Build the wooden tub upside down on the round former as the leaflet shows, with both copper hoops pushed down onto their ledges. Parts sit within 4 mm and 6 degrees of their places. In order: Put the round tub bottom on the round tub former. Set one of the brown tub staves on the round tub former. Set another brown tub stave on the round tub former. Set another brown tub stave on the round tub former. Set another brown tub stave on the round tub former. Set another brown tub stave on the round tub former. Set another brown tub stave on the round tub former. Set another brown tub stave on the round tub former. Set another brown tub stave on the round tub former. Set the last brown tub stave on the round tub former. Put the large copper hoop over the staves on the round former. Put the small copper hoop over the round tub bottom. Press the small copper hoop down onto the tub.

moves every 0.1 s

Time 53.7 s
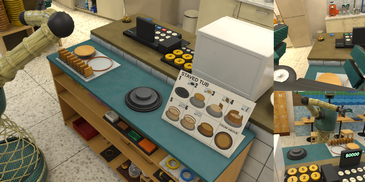C538 R374660663557508582572542445112e417626528

hold
hold
R501499501500500499500
R502499503499500496500
R503498505499500494500
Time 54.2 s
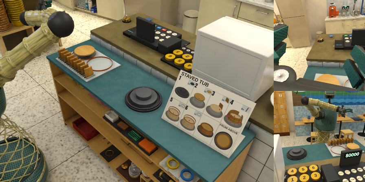C538 R374660663557507582574540445112e417625528

R505498506498500492500e501501502
R507498508498499490500e501502503
R508497509498499488500e500501504
R508496511497500485500e500501505
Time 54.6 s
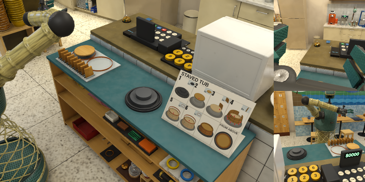C538 R378658667557500582580524445112e417625529

R509497512496500483500e499501506
R511497513495500481500e499500506
R512496513495501479500e500500506
R513496514495501476500e500501507
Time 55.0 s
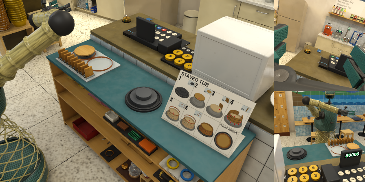C538 R383657673556488582582494443112e416626532

R513497515494501474500e499501507
R513499515493502472500e499501508
R512499515493503470500e499502509
R512500515493504469500e499501509
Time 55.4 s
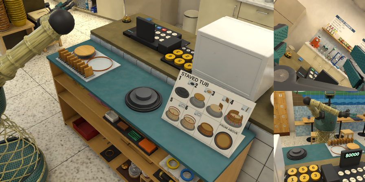C538 R388656679551475582571458444112e416626536

R512501515492504467500e499501509
R511503515492505465500e500501509
R510505514492506463500e499502510
R509508513492506462500e499502509
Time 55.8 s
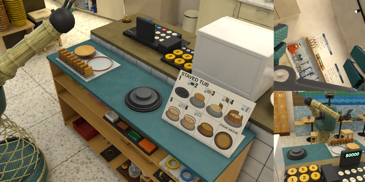C538 R393658686540461583534422447112e415626540

R508509512492507461500e499501509
R506512511492507460500e499501509
R505515511492507459500e499502509
R505518510493508458500e498502510
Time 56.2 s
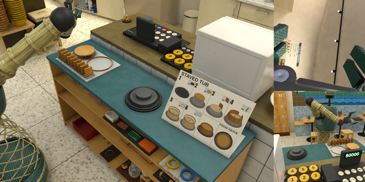C538 R397664692519452585467415459112e415627544

R504522508494508457500e498502510
R503525507495507456500e498502510
R503527505496507456500e499502509
R504529503497506457500e499502509
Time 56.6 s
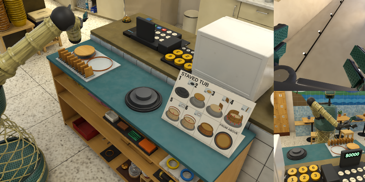C538 R398675694495453588416454471112e414628549

R504532501497505457500e498501509
R504534500498504457500e497500508
R505535498499503458500e497501508
R506537496500502459500e498501508
